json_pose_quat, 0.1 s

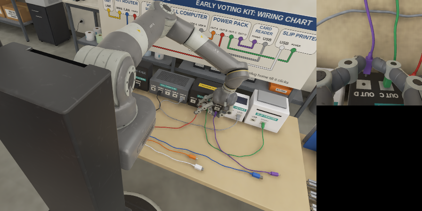R 592 -273 55, 10 10 -99, -12 99 9, 8, tips 0 -17 175, 30 101 174, 0 14 177, -30 95 176. Base. Camera -259 -245 775, 71 25 -66, 38 -92 6
{"arm": {"position": [0.592, -0.273, 0.055], "rotation": [0.052, -0.059, 0.996, 0.047], "gripper": 0.008, "thumb": [0.000, -0.017, 0.175], "index": [0.030, 0.101, 0.174], "middle": [0.000, 0.014, 0.177], "ring": [-0.030, 0.095, 0.176]}, "base": [0.000, 0.000, 0.000]}

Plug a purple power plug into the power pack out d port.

{"arm": {"position": [0.597, -0.273, 0.055], "rotation": [0.054, -0.060, 0.996, 0.046], "gripper": 0.000, "thumb": [0.000, -0.007, 0.172], "middle": [0.000, -0.002, 0.171], "ring": [-0.030, 0.094, 0.176]}}
